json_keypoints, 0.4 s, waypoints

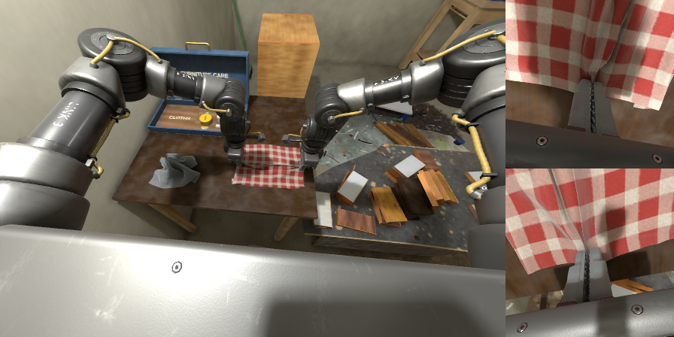R 490 -156 26, 0 0 -100, 100 0 0, 3. L 491 93 25, -1 0 -100, -100 2 1, 2. Head 5 58. Camera 120 6 585, 53 5 -85, 9 -100 0
{"right": {"points": [489.7, -155.7, 146.3, 478.4, -155.8, 26.3, 501.3, -155.8, 26.3]}, "left": {"points": [491.2, 93.2, 145.5, 479.6, 92.9, 25.5, 501.6, 92.5, 25.4]}, "head": [0.086, 1.014]}

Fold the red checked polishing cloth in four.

{"right": {"points": [494.8, -155.7, 197.5, 482.4, -155.9, 77.4, 507.8, -155.9, 77.5]}, "left": {"points": [496.6, 93.4, 196.1, 486.0, 93.2, 76.1, 506.0, 92.8, 76.0]}}
